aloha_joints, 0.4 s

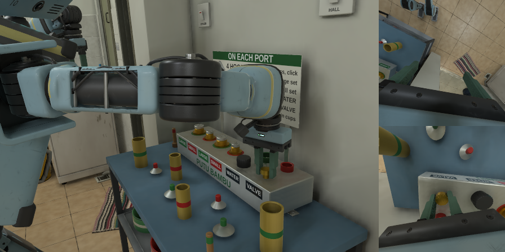R joints 117 69 -104 87 -88 78 -167, 503 -488 105, 0 0 -100, -9 100 0, 27. L joints 141 66 -85 124 -64 108 -117, 362 300 347, 0 1 -100, 0 100 1, 110. Torso joints 423. Base. Camera -90 -898 463, 61 73 -30, 75 -66 -7
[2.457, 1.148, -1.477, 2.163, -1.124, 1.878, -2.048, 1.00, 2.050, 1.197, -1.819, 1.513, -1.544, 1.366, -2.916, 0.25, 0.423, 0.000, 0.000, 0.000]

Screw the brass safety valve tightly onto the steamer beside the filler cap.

[2.456, 1.149, -1.477, 2.164, -1.125, 1.877, -2.048, 1.00, 2.065, 1.194, -1.843, 1.510, -1.536, 1.359, -2.411, 0.00, 0.423, 0.000, 0.000, 0.000]
